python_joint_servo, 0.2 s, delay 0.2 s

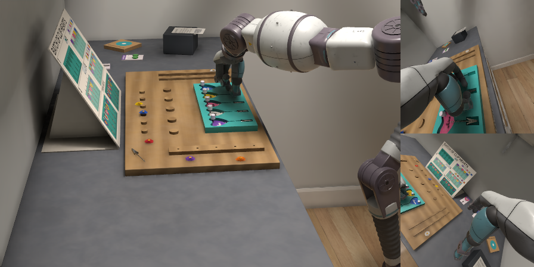R joints 26 143 -35 123 -22 7 153, 537 -547 283, 0 0 -100, 100 0 0, 119, tips 21 -14 152, 30 130 154, 6 130 155. L joints 97 20 -88 94 93 -50 -29, 615 -196 38, -6 -7 -100, 9 99 -7, 5, tips 24 -40 133, 27 -76 136, 9 -54 91. Torso joints 442. Camera 1542 1374 696, -43 -81 -40, -88 47 0
right.servo_j([0.457, 2.491, -0.608, 2.146, -0.391, 0.115, 2.672])
right.gripper.move(0.119)
right.move_thumb(0.021, -0.014, 0.152)
right.move_index(0.030, 0.130, 0.154)
right.move_middle(0.006, 0.130, 0.155)
left.servo_j([1.701, 0.356, -1.544, 1.640, 1.622, -0.866, -0.508])
left.gripper.move(0.005)
left.move_thumb(0.024, -0.040, 0.133)
left.move_index(0.027, -0.076, 0.136)
left.move_middle(0.009, -0.054, 0.091)
torso.move(0.442)

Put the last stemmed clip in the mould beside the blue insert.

right.servo_j([0.456, 2.492, -0.607, 2.147, -0.391, 0.114, 2.672])
left.servo_j([1.733, 0.399, -1.524, 1.654, 1.566, -0.848, -0.357])
left.gripper.move(0.008)
left.move_thumb(0.024, -0.038, 0.133)
left.move_index(0.026, -0.079, 0.136)
left.move_middle(0.009, -0.054, 0.093)
